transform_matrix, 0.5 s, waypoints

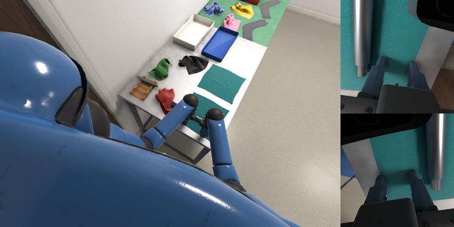R 439 4 13, 0 0 -100, 100 -6 0, 40. L 452 133 13, 0 0 -100, -100 6 0, 39. Base. Head 30 64. Camera 82 31 861, 38 22 -90, 50 -87 0
right matrix: 0.063 0.998 -0.002 0.439 0.998 -0.063 0.000 0.004 0.000 -0.002 -1.000 0.013; gripper: 0.040
left matrix: -0.060 -0.998 -0.001 0.452 -0.998 0.060 0.003 0.133 -0.003 0.002 -1.000 0.013; gripper: 0.039
base: 0.000 0.000 0.000
head: 0.524 1.114

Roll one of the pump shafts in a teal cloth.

right matrix: 0.063 0.998 -0.003 0.445 0.998 -0.063 0.000 0.004 -0.001 -0.003 -1.000 0.011; gripper: 0.020
left matrix: -0.060 -0.998 -0.001 0.457 -0.998 0.060 0.004 0.133 -0.004 0.001 -1.000 0.010; gripper: 0.021
